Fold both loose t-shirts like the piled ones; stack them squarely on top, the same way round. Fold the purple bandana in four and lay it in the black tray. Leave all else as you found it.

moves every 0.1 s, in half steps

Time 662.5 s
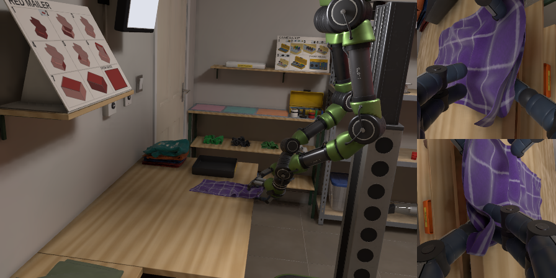C515 R567666656420552470443418508000t500495647i512505648m488505647e666569695 L559665635441548564557582491035t500526646i512474647m488474647e638571561

L506504498t500495500i500505500m500506500
L506504498t500495500i500505500m500506500
L506504498t500495500i500505500m500506500
Lt500495500i500505500m500506500
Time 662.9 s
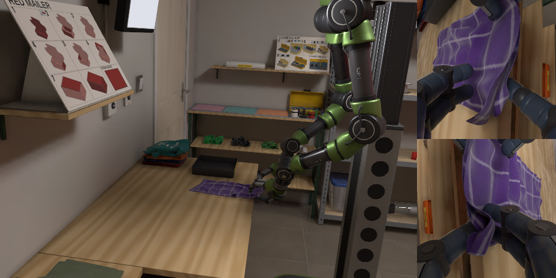C515 R567666656420552470443418508000t500495647i512505648m488505647e666569695 L560665634441548564557582491023t500520646i512480647m488481647e639571561

L506504500t500495500i500505500m500506500
L506502500t500495500i500505500m500506500
L506504500t500495500i500505500m500506500
L506502498t500495500i500505500m500506500
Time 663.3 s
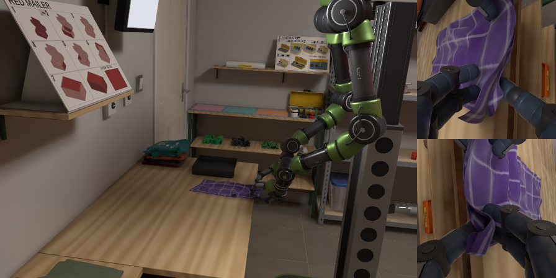C515 R567666656420552470443418508000t500495647i512505648m488505647e666569695 L561666634441548564557582491011t500514646i512485647m488488647e638571560

L506504498t500495500i500505500m500506500
L508502498t500495500i500505500m500506500
Lt500495500i500506500m500506500
Lt500495500i500506500m500506500
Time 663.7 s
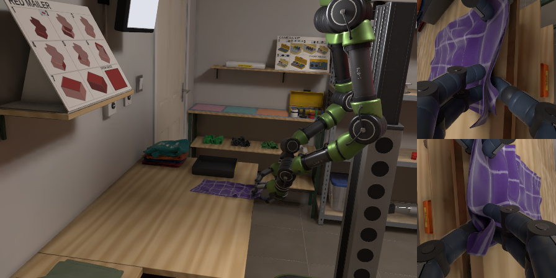C515 R567666656420552470443418508000t500495647i512505648m488505647e666569695 L562666634441548564557582491000t500509646i512491647m488493648e639571560

Lt500494500i500506500m500507499
L502500500t500493499i500506499
Lt500497499i500507499m500504498
L502500500t500488495i500508497m500512495
Lt500480489i500514493m500519491
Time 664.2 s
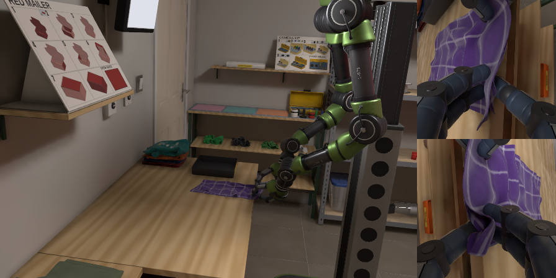C515 R567666656420552470443418508000t500495647i512505648m488505647e666569695 L562666634441548564557582491000t500508647i512495648m488494649e639570560

Lt500474485i500518490m500524488
hold
hold
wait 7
R500494500 L500492500
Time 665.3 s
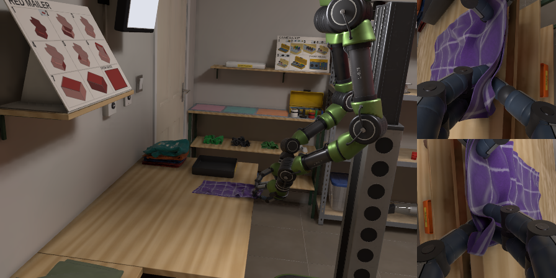C515 R567666656420552470443418508000t500495647i512505648m488505647e666569695 L562666634441548564557582491000t500506646i512496647m488496648e639570560

R498486500498500500500 L498486500
R498476502 L498474498
R496466502 L496464498
R494456502 L494452500
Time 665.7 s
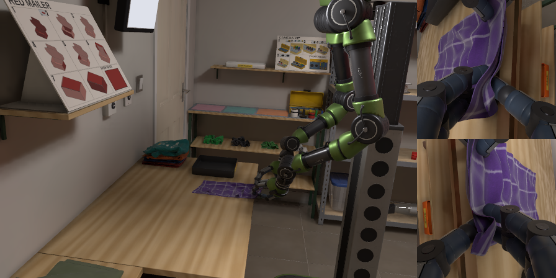C515 R566663656420552469443418509000t500495647i512505648m488505647e667568695 L562663634441548564557582491000t500506646i512496647m488496648e640570559

R492448502 L492446500
R490442502 L490442502
R488440502 L488440502
R486440502 L486438502
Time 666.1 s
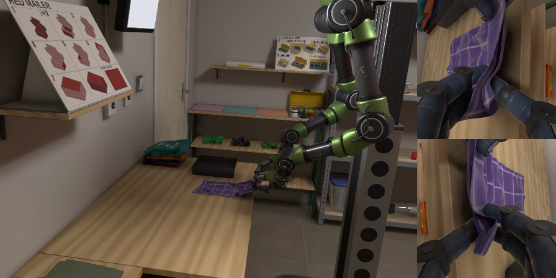C515 R565654657420552469443418509000t500495647i512505648m488505647e671567695 L560654634441548564557582491000t500506646i512496647m488496648e644569557

R486440504 L484440502
R484440504 L484440502
R484440504 L484440504
R482440502 L482440504
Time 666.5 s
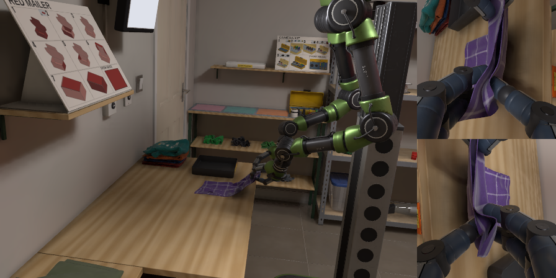C515 R562645657420552469443418509000t500495647i512505648m488505647e673566695 L558645634441548564557582491000t500506646i512496647m488496648e646568557

R482440502 L482442504
R482440502 L480442501
R482442504 L482442504
R482442504 L480442503
